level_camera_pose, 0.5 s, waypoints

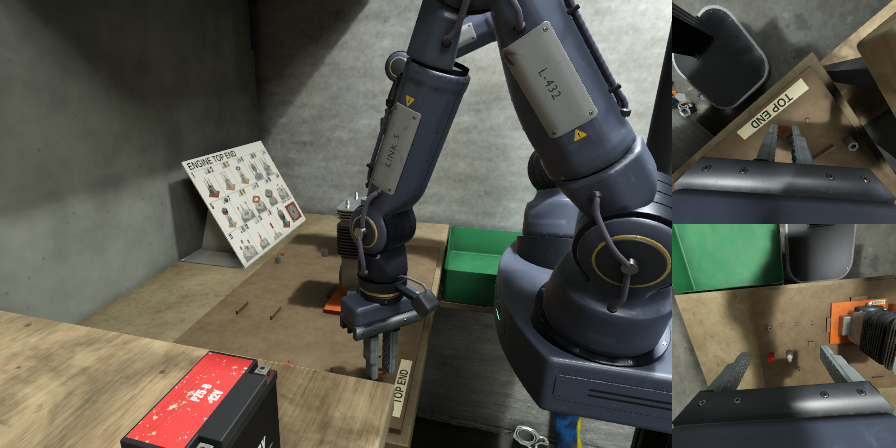R 150 191 1037, 0 100 -1, -29 -1 -96, 102. L 61 404 545, 0 100 0, -88 0 -47, 18. Base. Camera 1242, 0 31 95, 100 1 0
R538548509500600499471499404102 L515601386500600500412500453018 B500500500

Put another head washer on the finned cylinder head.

L512566405500600500412500453015
